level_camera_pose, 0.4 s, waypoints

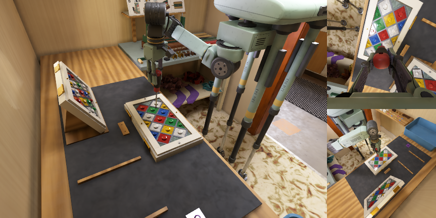R -22 370 696, 1 100 2, -66 2 -75, 31. Base. Camera 622, 2 61 79, 100 -3 0
R494592424501600502434502425031 B500500500

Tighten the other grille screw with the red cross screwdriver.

R487593436502600503513503401022
